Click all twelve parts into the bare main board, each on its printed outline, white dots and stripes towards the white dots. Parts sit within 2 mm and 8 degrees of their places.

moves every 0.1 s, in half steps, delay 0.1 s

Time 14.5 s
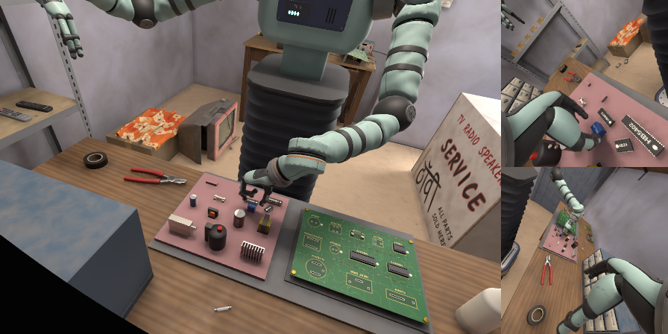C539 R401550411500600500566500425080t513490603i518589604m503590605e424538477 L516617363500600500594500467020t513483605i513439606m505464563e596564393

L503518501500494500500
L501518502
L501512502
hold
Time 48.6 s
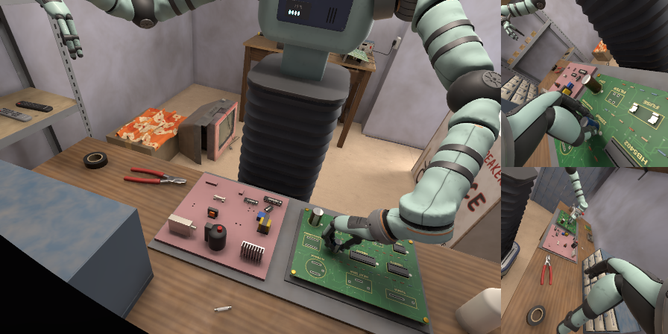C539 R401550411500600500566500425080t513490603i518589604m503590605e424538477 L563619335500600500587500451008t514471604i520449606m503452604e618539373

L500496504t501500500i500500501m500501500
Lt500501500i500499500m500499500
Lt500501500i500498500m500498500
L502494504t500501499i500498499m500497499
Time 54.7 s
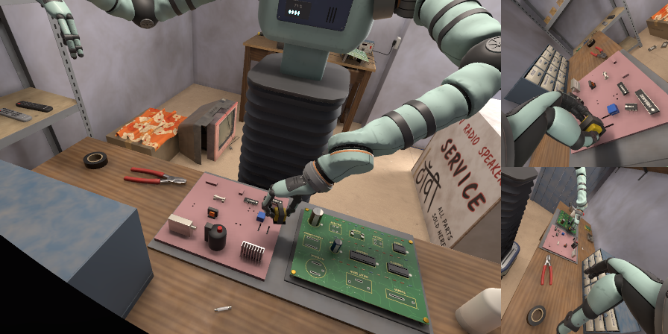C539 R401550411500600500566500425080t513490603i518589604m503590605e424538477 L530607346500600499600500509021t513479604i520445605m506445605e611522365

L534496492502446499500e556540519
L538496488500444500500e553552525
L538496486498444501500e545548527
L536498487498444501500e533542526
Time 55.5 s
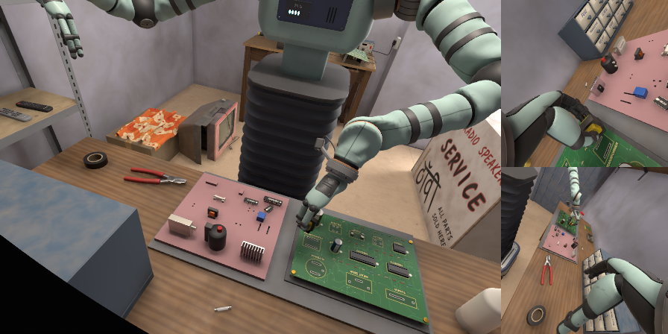C539 R401550411500600500566500425080t513490603i518589604m503590605e424538477 L546607341500600501557500582021t513479604i520445605m506445605e628537375

L523524493500462500500
L516524496500472500500
L509522500500484500500
L505516502
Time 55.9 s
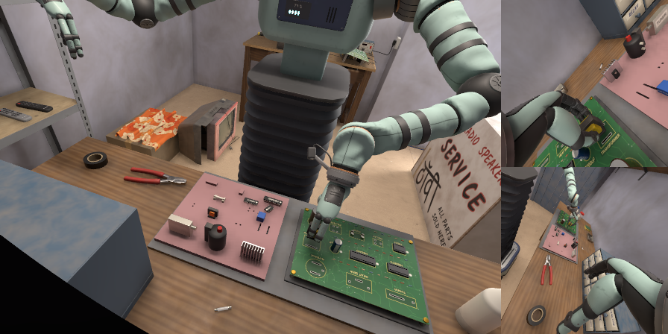C539 R401550411500600500566500425080t513490603i518589604m503590605e424538477 L550612339499600501535499594021t513479604i520445605m506445605e627542377

L503508501
L501502502
hold
L503498501
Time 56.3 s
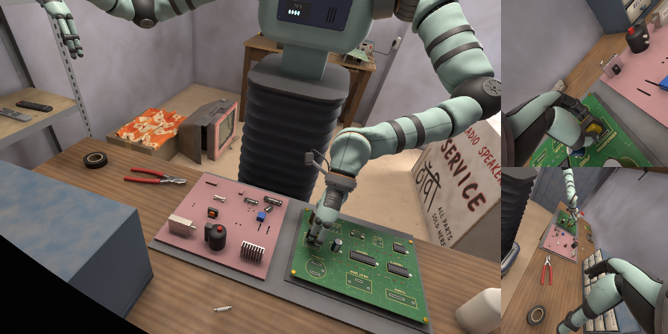C539 R401550411500600500566500425080t513490603i518589604m503590605e424538477 L550615339500600501533500595021t513479604i520445605m506445605e626544378

Li500506498m499507497
hold
hold
hold
hold
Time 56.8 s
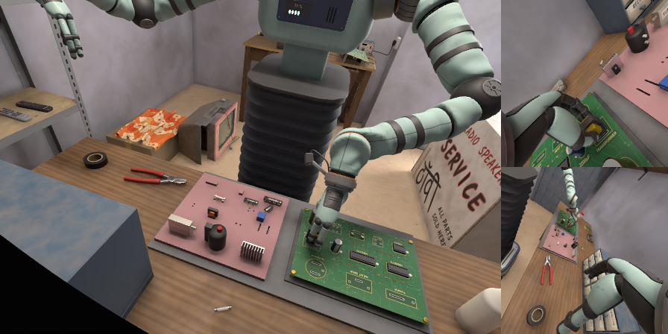C539 R401550411500600500566500425080t513490603i518589604m503590605e424538477 L551615339500600501533500594021t513479604i521445605m505445605e626544378

hold
L503498501498498501500
hold
L503502501499500498500
L502504499499500498500
L502506499e494498496
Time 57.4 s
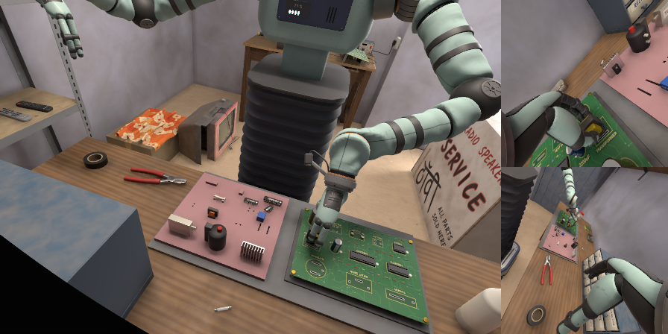C539 R401550411500600500566500425080t513490603i518589604m503590605e424538477 L551616339500600500532500595021t513479604i521445605m505445605e626544378

L501506502
hold
L503498501
L503498501
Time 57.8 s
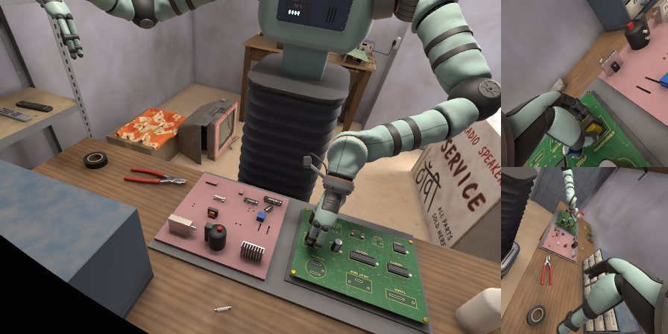C539 R401550411500600500566500425080t513490603i518589604m503590605e424538477 L550617339500600500532500595021t513479604i521445605m505445605e625544378

hold
hold
L503502501t501483495i499507499
L503508501t502473490i498512497m499512495
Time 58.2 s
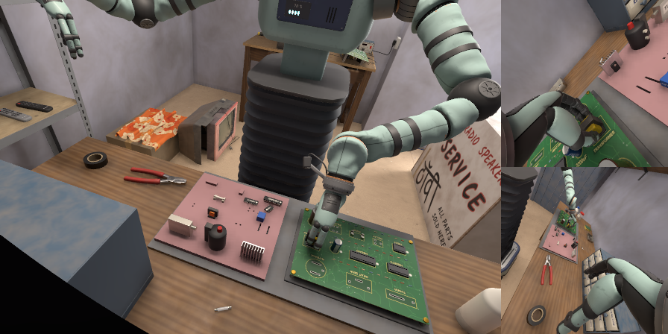C539 R401550411500600500566500425080t513490603i518589604m503590605e424538477 L551617339500600500532500595021t513479604i521445605m505445605e625544378

L503512501t503468486i497515495m499515493
L503518501t503467485i497516494m499516493
L504522500t504468486
L504526500i498517494
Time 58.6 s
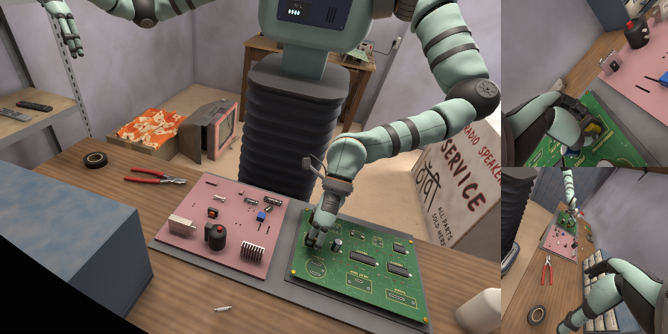C539 R401550412500600500566500425080t513490603i518589604m503590605e425538477 L550618339500600499532501595020t512478604i520446605m504445604e624545379

L504526500
hold
L504514500
L504506500
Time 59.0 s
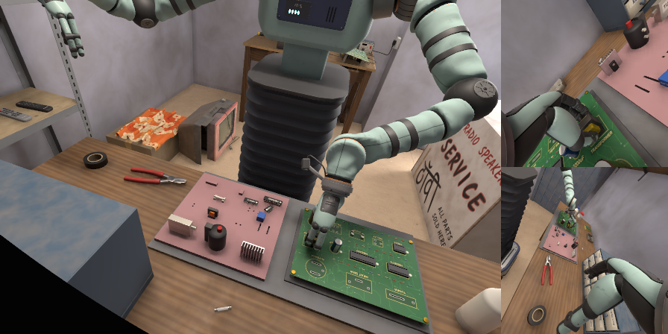C539 R401550412500600500566500425080t513490603i518589604m503590605e425538477 L550618339500600499532501595020t512478604i520446605m504446604e624545379

L504498500
L505490502
L505488502
L504488500
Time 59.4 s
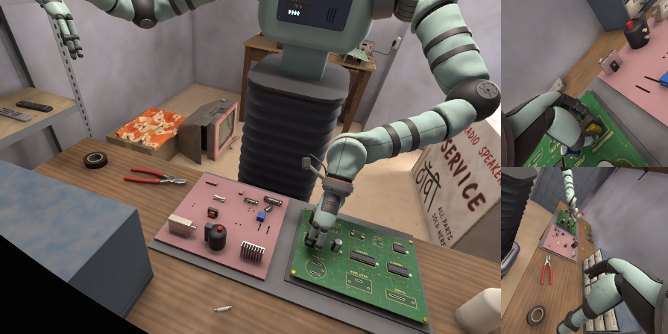C539 R401550411500600500566500425080t513490603i518589604m503590605e424538477 L550618339500600500532500595020t513478604i520446605m504446605e625545379

hold
hold
hold
hold
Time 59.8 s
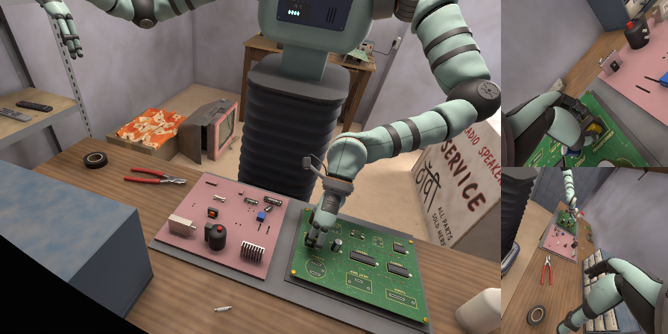C539 R401550411500600500566500425080t513490603i518589604m503590605e424538477 L550618339500600500532500595020t513478604i520446605m504446605e625545379

L503494501t501483495i498509497m501508497
L503496501t500499500i500501500m500501500
Lt500501500i500499500m500499500
Lt500501500i500498500m499498500
L503494501t500501500i500498500
L501488502t500502500i500498500m499498500
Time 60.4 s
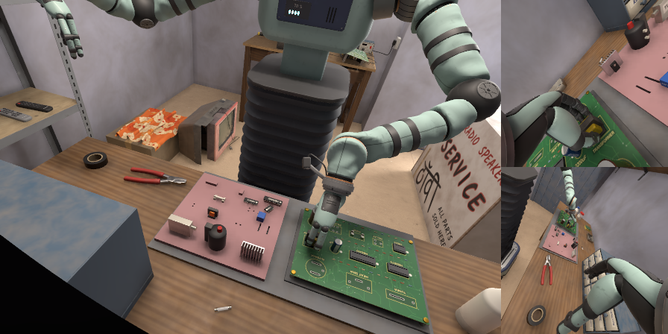C539 R401550411500600500566500425080t513490603i518589604m503590605e424538477 L550617339500600499532500595025t513481605i520443606m504443606e625545379

L494476501500502500500t500507500i500493500m500492500
L480464501500506500500t500505500m501493500
L454452498500514500500t500503500e474474475
L428446495500520500500e454470470
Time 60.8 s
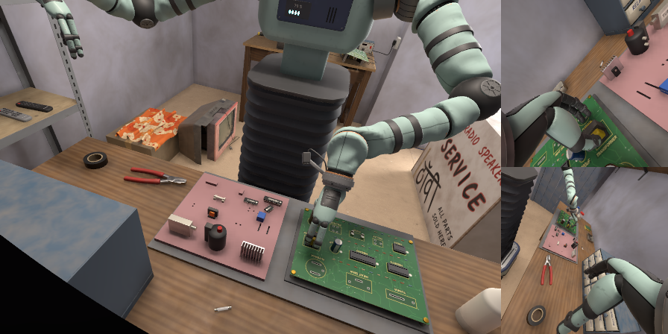C539 R401550411500600500566500425080t513490603i518589604m503590605e424538477 L548613339500600499534500594035t513486605i520438606m504437606e625543377

L402452495500526500500m501500500e428476473
L384462495500532500500t500499500m501500500e408480477
L375474495500534500500e396482485
L375486495501532502500e388486495
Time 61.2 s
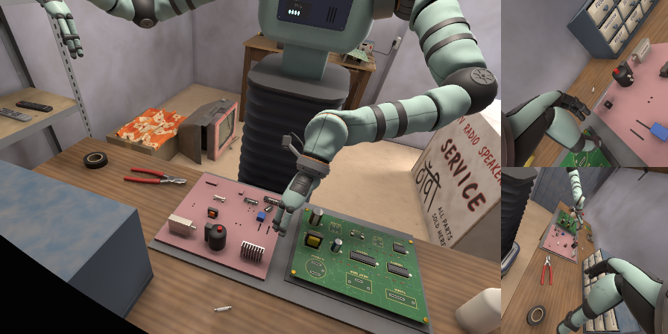C539 R401550411500600500566500425080t513490603i518589604m503590605e424538477 L528603337501600499551500586037t513486605i520436606m505436606e610538371

L388494495499530503500
L404498496498528501500
L432502498498520501500
L460508500499512503500
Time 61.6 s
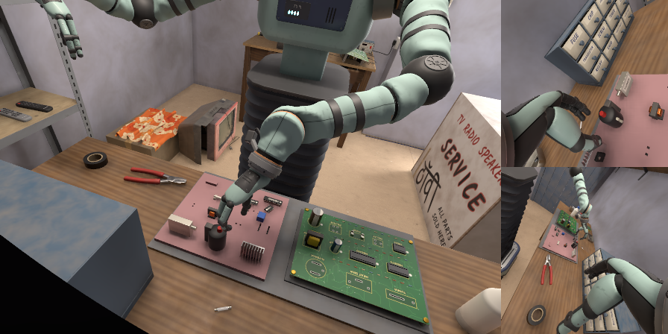C539 R401550411500600500566500425080t513490603i518589604m503590605e424538477 L500602336501600500571500570036t513485605i520436606m505436606e583535373

L484510499499506503500
L497508499
L503504501500500500500
L504502503
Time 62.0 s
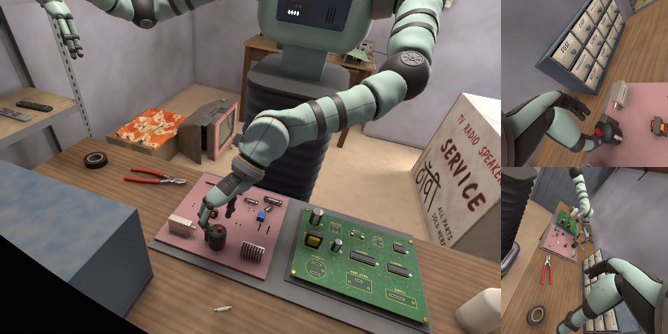C539 R401550411500600500566500425080t513490603i518589604m503590605e424538477 L496605335500600499574500567036t513485605i520436606m505436606e580536375

hold
hold
hold
L503496501
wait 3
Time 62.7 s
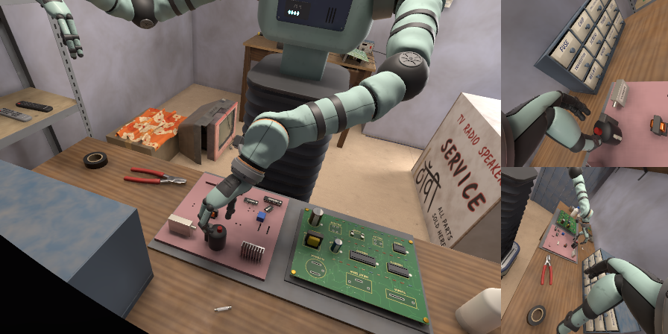C539 R401550411500600500566500425080t513490603i518589604m503590605e424538477 L496605335500600500574500568036t513485605i520436606m505436606e579536375

R503500501e495494507
R503506501e489486519 L503494501
R504512503e487488522 L503494501e504506489
R502518504e488494521 Le506510486
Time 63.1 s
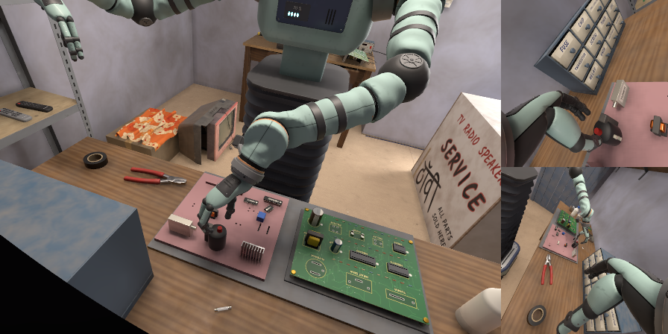C539 R401552411500600500566500425080t513490603i518589604m503590605e423536481 L496605335500600499574500568036t513485605i520436606m505436606e580536374

R503524501e488502517 Le510516484
R503526501e489506514 Le511516481
R503530501e490512512 L503494501e512520479
R503534501500500500500e492516511 Le512522479
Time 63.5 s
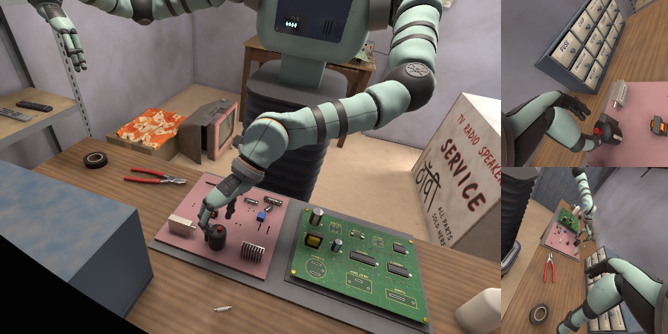C539 R401559411500600500566500425080t513490603i518589604m503590605e420538485 L496605335500600499574500568036t513485605i520436606m505436606e583540369

R503536501e491518509 Le509522478
R504536503e493522508 Le509522478
R504536503e495524507 Le507524479
R502536504e494522505 Le507524479
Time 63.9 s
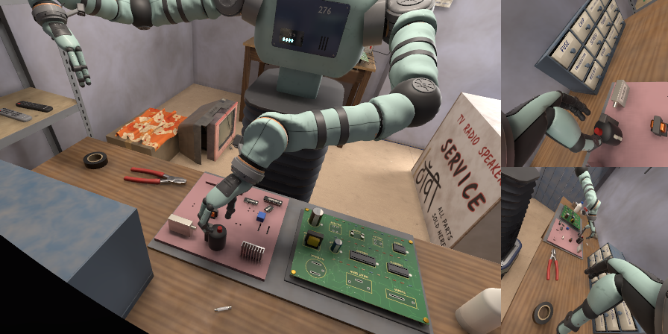C539 R401569411500600500566500425080t513490603i518589604m503590605e419543487 L496605335500600499574500567036t513485605i520436606m505436606e586546364

R503534501e494522505 Le505524479
R503532501e495522503 Le504524480
R504528503e496520502 L503498501e502520481
R504522503e496518502 Le501516484
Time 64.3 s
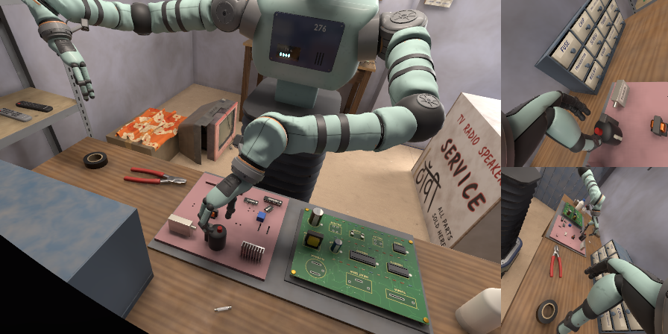C539 R401577411500600500566500425080t513490603i518589604m503590605e418547489 L496605335500600499574500567036t513485605i520436606m505436606e587551360

R504518503e498512501 Le501514488
R502512504e498508501 Le498512492
R502506504e497500499 L504498503
L504500503
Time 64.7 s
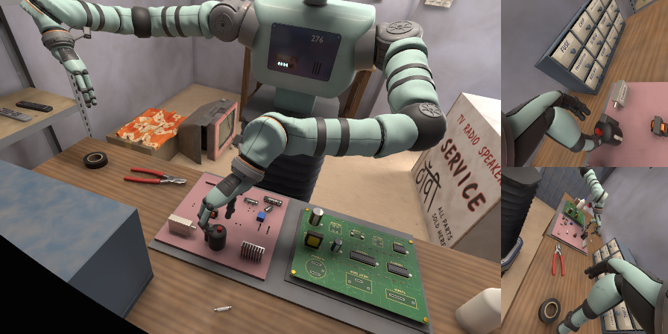C539 R401580411500600500566500425080t513490603i518589604m503590605e417549490 L496605335500600499574500567036t513485605i520436606m505436606e588553358

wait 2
R504498503
hold
Lt500502500i500498500m500498500
Lt500507500i500493500m500493500
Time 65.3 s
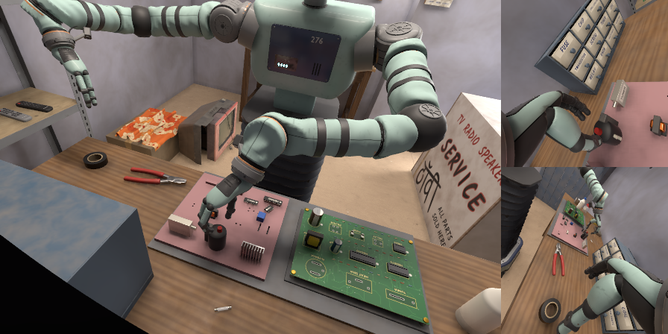C539 R401580411500600500566500425080t513490603i518589604m503590605e417548490 L496605335500600499574500567037t513485605i520436606m505436606e588553358

L503500501t500507500i500493500m500493500
L501504502
L502508504500502500500t500503500
L502514504
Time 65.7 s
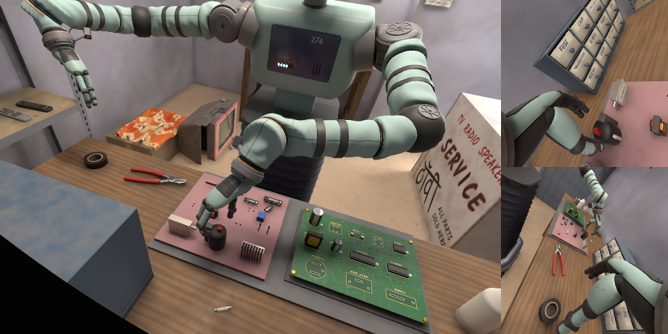C539 R401580411500600500566500425080t513490603i518589604m503590605e417548490 L496606335500600500574500567050t513492605i520429606m505429606e588554358

L500518504
L500520504
L501520502
L503520501
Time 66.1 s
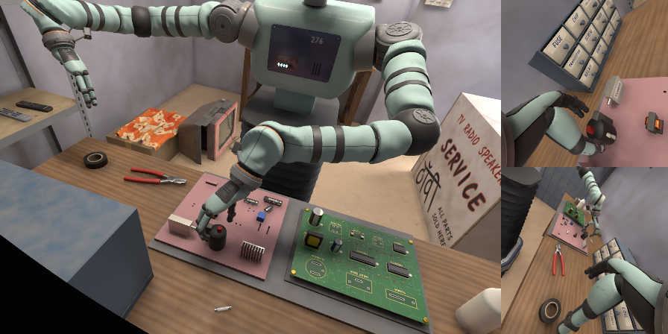C539 R401580411500600500566500425080t513490603i518589604m503590605e417548490 L496611336500600500574500567051t513493605i520429606m505429606e587557359

L503520501
L503516501
L503510501
L502504504
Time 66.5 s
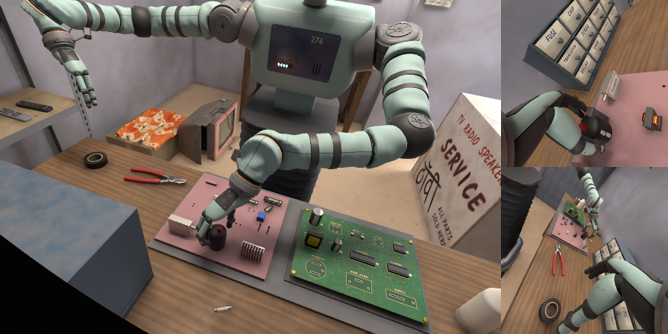C539 R401580411500600500566500425080t513490603i518589604m503590605e417548490 L496615336500600500574500567051t513493605i520429606m505429606e587559360

L502502504
hold
L503498501
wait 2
Lt500495500i500504500m500505500
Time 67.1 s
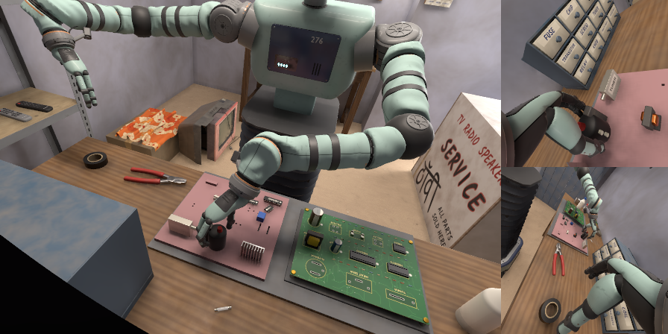C539 R401580411500600500566500425080t513490603i518589604m503590605e417548490 L496616336500600500574500567051t513493605i520429606m505429606e587559360

hold
Li500504500m500505500
Lt500496500i500505500m500506500
Lt500496500i500506500m500506500
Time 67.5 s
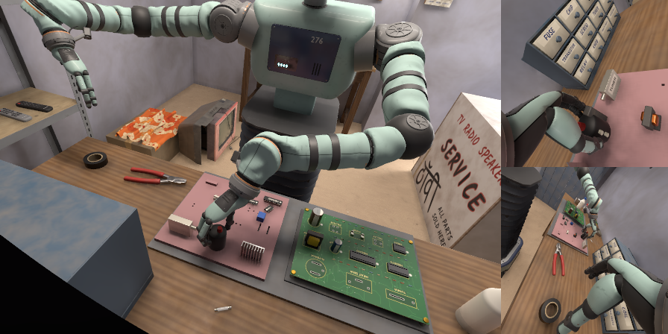C539 R401580411500600500566500425080t513490603i518589604m503590605e417548490 L496616336500600500574500567041t513488605i520434606m505435606e587559360

Lt500496500i500506500m500506500
Lt500496500i500506500m500501500
Lt500501500i500507500
Lt500495499i499503499m500504499
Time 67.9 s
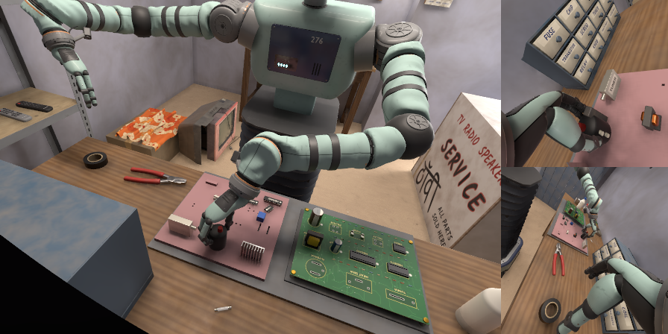C539 R401580411500600500566500425080t513490603i518589604m503590605e417548490 L496616336500600500574500567035t513487605i521440606m505438606e587559360

Lt501490498i499504498m500507498
Lt501488498i499504498m500506498
Li499506499
L503494501
L503490501
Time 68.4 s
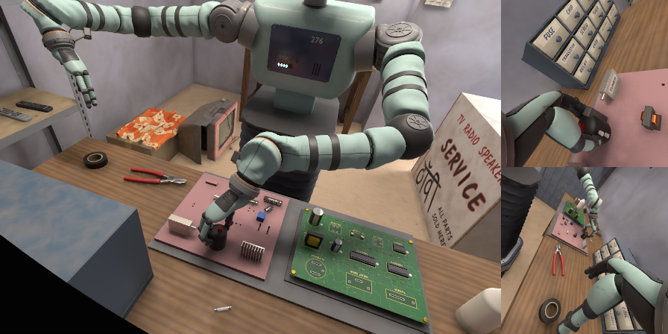C539 R401580411500600500566500425080t513490603i518589604m503590605e417548490 L496616336500600500574500567033t513486604i520440605m505439605e587559360

L503482501
L504468503
L511454499
L522444496t501488498m500506499
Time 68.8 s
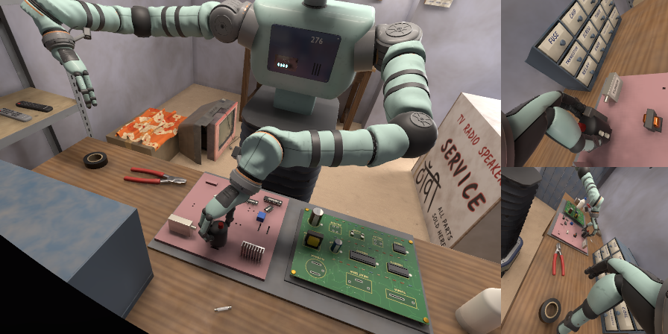C539 R401580411500600500566500425080t513490603i518589604m503590605e417548490 L496611336500600500574500567033t513486604i520440606m505439605e587558359

L545444491t501486497i499507498m500507498
L572450484t501485497e568466484
L596460477503502501500e589470489
L615476472m499508498e605478499
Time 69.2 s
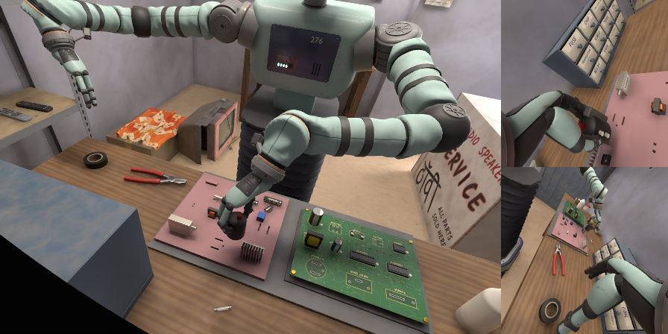C539 R401580411500600500566500425080t513490603i518589604m503590605e417548490 L508601333500600499575500567033t513485604i520440605m506439605e597551356

L628490470e612484509
L630500469e610486519
L620510472e597490525
L602520476e578494526
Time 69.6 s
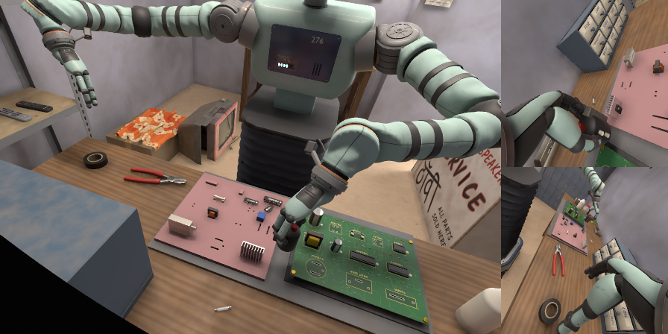C539 R401580411500600500566500425080t513490603i518589604m503590605e417548490 L537600326499600500575500566033t513485604i520440605m505440606e627547359

L579526483
L552530488
L529530495
L513524498
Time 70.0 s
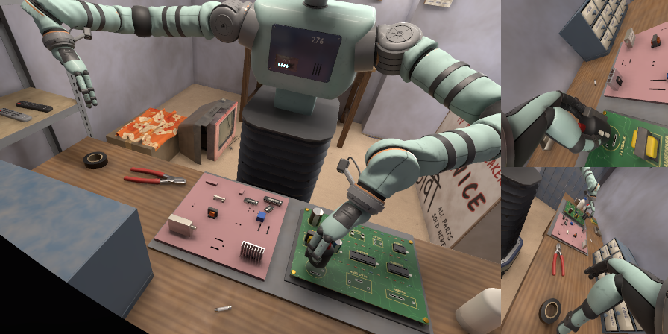C539 R401580411500600500566500425080t513490603i518589604m503590605e417548490 L549607323500600500575500566033t513485604i520440605m505440606e635548363

L503518501
L501510502
Lt500485498
hold
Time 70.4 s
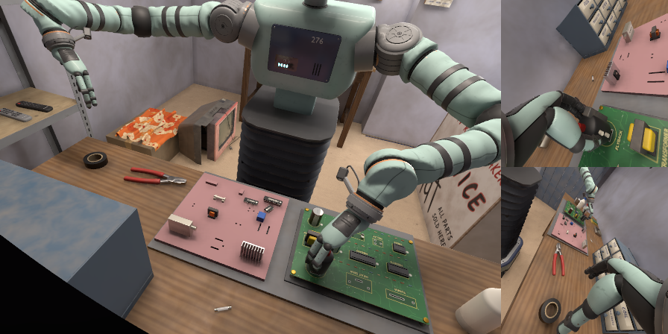C539 R401580411500600500566500425080t513490603i518589604m503590605e417548490 L550611322500600500575500566033t513485604i520440605m505440606e635550364

hold
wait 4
L502498504
hold
L501500502498502501500
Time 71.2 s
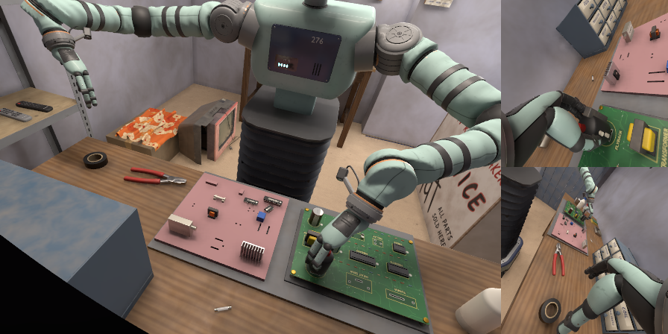C539 R401580411500600500566500425080t513490603i518589604m503590605e417548490 L550611323500600500575500566033t513485605i520440605m505440606e635550364

L501502502
L501504502
L501502502
L501500502
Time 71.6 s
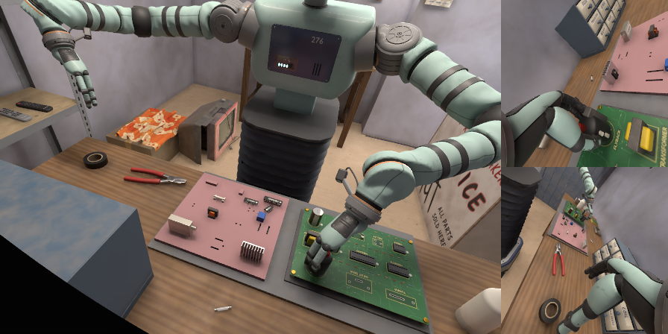C539 R401580411500600500566500425080t513490603i518589604m503590605e417548490 L549612323500600500576500566033t513485605i520440605m505440606e635551364

hold
L502498504
hold
L503496501
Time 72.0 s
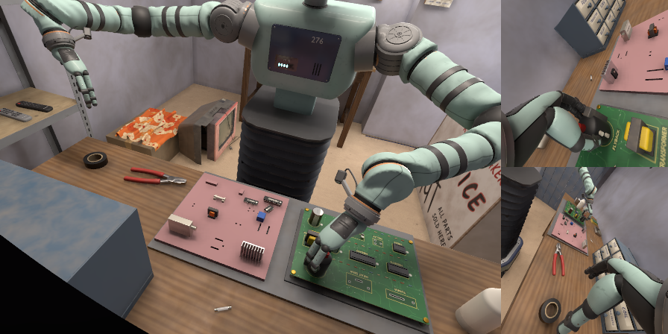C539 R401580411500600500566500425080t513490603i518589604m503590605e417548490 L549613323500600500576500566033t512485605i520440605m505440606e635552364

hold
Lt500482496i499509499m501509497
L501500502t501471491i499514497m500514495
L501506502t502466488i498517495m500517493
